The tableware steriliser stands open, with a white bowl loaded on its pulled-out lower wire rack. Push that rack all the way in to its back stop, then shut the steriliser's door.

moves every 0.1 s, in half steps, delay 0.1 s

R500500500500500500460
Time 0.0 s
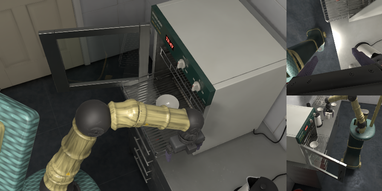C555 R543774378500600500592500540110e471688364

R495506507501500498460
R486516520501502496460
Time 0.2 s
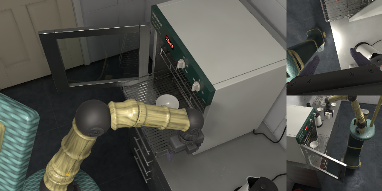C555 R543775379500600500592500540078e471688364

R474530536501506491460
R465542549505508486460
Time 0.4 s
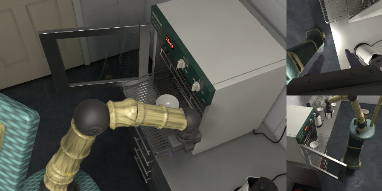C555 R541778382503600500593497538046e469687365

R455548556507508483460
R448552559506508482471
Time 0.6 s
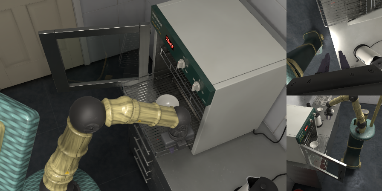C555 R536784389510599503593490535007e466686366

R444554561506510482500
R443556563507510480500
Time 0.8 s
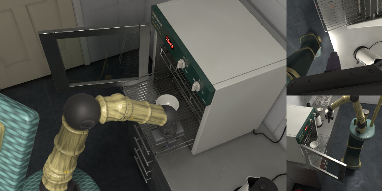C555 R530790396517598504594483531000e462685369

R444554561507508480500
R444552558507506480500
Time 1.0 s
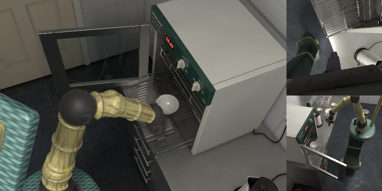C555 R524796403525597505593475528000e459685373

R447546553506506482500
R455540546504506483500
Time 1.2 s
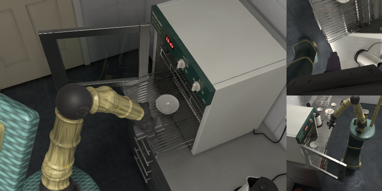C555 R518802409532595506591467525000e455686379

R461536541503504485500
R462536539503504485500
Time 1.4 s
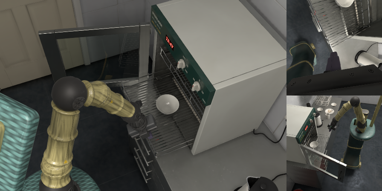C555 R514806413538592507590462523000e451688387

R462536539503504485500
R458538541504504483500
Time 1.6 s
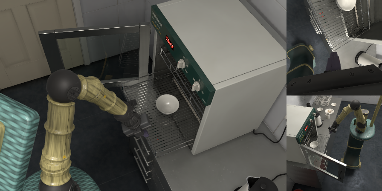C555 R510810418543590507587456521000e444692397

R455540546506502482500
R453544552505502479500
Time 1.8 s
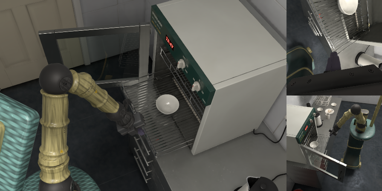C555 R505815423549587509584450519000e434698407

R451548556506502475500
R447550560507502473500
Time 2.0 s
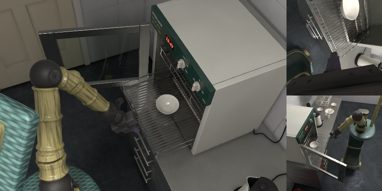C555 R500820430557581510580442517000e421708417

R449552564506500470500
R456550565508498469500
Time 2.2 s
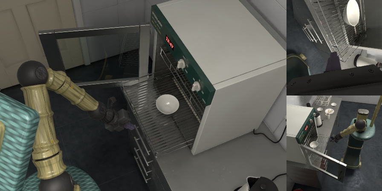C555 R494826437566574511573433516000e405722425

R469546561509496470500
R482538553508496471500
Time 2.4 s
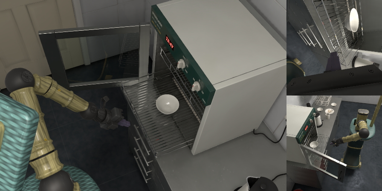C555 R490831444574565514564424514000e390738428

R497528542507496476500
R508516530506496482500
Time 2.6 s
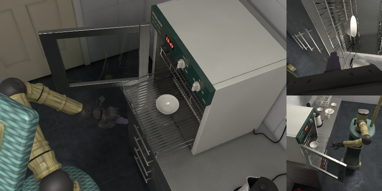C555 R490834449580557517556418513000e382752428

R515508520505496486500
R515504513504496491500
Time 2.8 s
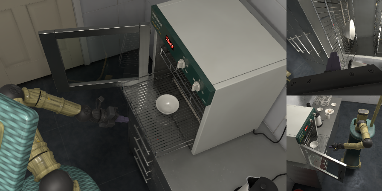C555 R491835451583553519551415512000e379759428

R508502506502498494500
hold
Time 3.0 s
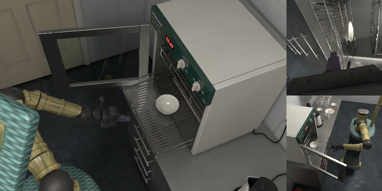C555 R493836452584550520549414512000e378762428

hold
hold
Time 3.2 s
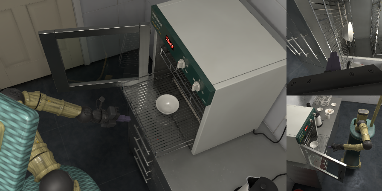C555 R492836452584550520549414512000e378763428

hold
R504500501
R515500506
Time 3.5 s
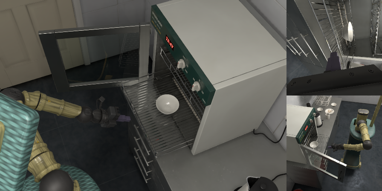C555 R493836452584550520549414512000e379763428

R528500513500502500500
R536500516
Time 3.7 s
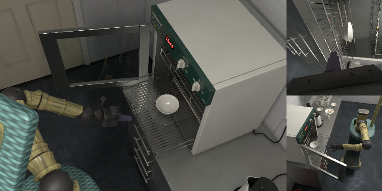C555 R496836454584550520549414512000e381763430

R536500516
R534500517
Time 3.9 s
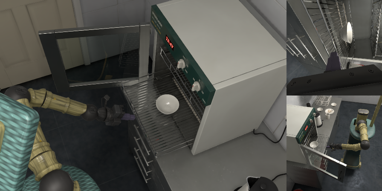C555 R500836455584550519549414511000e385763433

R534500514
R537500517
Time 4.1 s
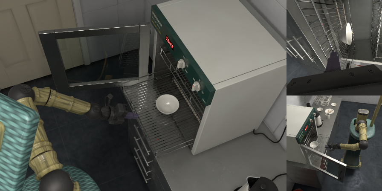C555 R503836457584550519549414512000e389763434

R545500520
R557500526
